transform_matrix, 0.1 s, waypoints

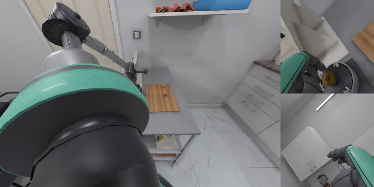R 510 -245 642, 82 57 4, 51 -76 40, 96, tips 15 -12 123, 21 106 124, 4 106 125, -13 107 122, -28 104 102. L 286 680 118, -3 3 -100, -45 -89 -2, 26, tips 15 -20 124, 14 -79 125, 6 -43 74, -10 -40 66, -21 -39 59. Base. Head 63 40. Camera 53 77 568, 33 69 -65, 89 -45 -3
right matrix: -0.257 0.510 0.821 0.510 0.311 -0.760 0.570 -0.245 0.915 0.402 0.037 0.642; gripper: 0.096; thumb: 0.015 -0.012 0.123; index: 0.021 0.106 0.124; middle: 0.004 0.106 0.125; ring: -0.013 0.107 0.122; little: -0.028 0.104 0.102
left matrix: 0.892 -0.451 -0.032 0.286 -0.450 -0.892 0.034 0.680 -0.044 -0.016 -0.999 0.118; gripper: 0.026; thumb: 0.015 -0.020 0.124; index: 0.014 -0.079 0.125; middle: 0.006 -0.043 0.074; ring: -0.010 -0.040 0.066; little: -0.021 -0.039 0.059
base: 0.000 0.000 0.000
head: 1.103 0.690

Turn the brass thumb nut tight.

right matrix: -0.255 0.510 0.821 0.510 0.311 -0.761 0.569 -0.246 0.916 0.400 0.035 0.642
left matrix: 0.894 -0.448 -0.029 0.297 -0.447 -0.894 0.028 0.661 -0.039 -0.012 -0.999 0.118; gripper: 0.022; index: 0.015 -0.071 0.125; ring: -0.010 -0.040 0.067
base: 0.000 0.000 -0.001
head: 1.097 0.687
